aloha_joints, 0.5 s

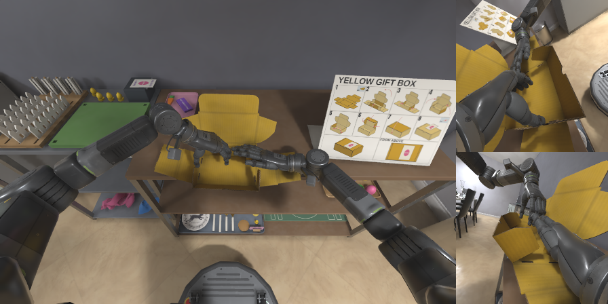R joints 30 35 -40 80 123 -57 -66, 439 -75 839, -14 69 -71, 40 69 60, 29, tips 55 104 74, 27 143 97, 4 153 102, -17 144 98, -41 126 81. L joints 58 35 -62 99 80 -67 -28, 447 57 894, 0 0 -100, -17 99 0, 82, tips 15 1 124, 21 -95 126, 4 -95 125, -12 -96 122, -28 -94 107. Torso joints 309. Base. Head 0 49. Camera 82 1 1395, 64 0 -77, 1 -100 0
[1.012, 0.607, -1.075, 1.721, 1.402, -1.174, -0.484, 0.85, 0.015, 0.001, 0.124, 0.021, -0.095, 0.126, 0.004, -0.095, 0.125, -0.012, -0.096, 0.122, -0.028, -0.094, 0.107, 0.517, 0.608, -0.700, 1.394, 2.150, -1.001, -1.157, 0.31, 0.055, 0.104, 0.074, 0.027, 0.143, 0.097, 0.004, 0.153, 0.102, -0.017, 0.144, 0.098, -0.041, 0.126, 0.081, 0.309, 0.000, 0.000, 0.000, 0.006, 0.853]

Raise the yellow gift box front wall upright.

[0.963, 0.727, -1.061, 2.184, 1.170, -1.156, 0.060, 0.88, 0.015, 0.003, 0.124, 0.021, -0.096, 0.126, 0.004, -0.096, 0.125, -0.012, -0.098, 0.122, -0.028, -0.098, 0.106, 0.520, 0.601, -0.713, 1.368, 2.152, -1.012, -1.130, 0.31, 0.055, 0.104, 0.074, 0.027, 0.143, 0.097, 0.004, 0.153, 0.102, -0.017, 0.144, 0.098, -0.044, 0.116, 0.092, 0.308, 0.000, 0.000, 0.000, 0.004, 0.852]
